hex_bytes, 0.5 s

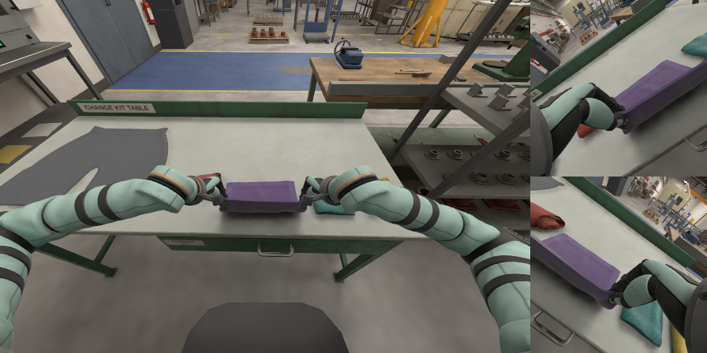R 109 427 281, -26 97 -4, -1 4 100, 0, tips 10 31 105, 18 38 104, 4 41 106. L -119 428 281, 26 96 -4, -1 -4 -100, 0, tips 13 -34 104, 18 -42 105, 3 -41 105. Base. Head 0 42. Camera 752, 0 75 66, 100 0 0

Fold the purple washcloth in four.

7F59DC83DA097FE811FFF8008008008008008008008008007DD6518475B47F4810FFF800800800800800800800800800800800800800800
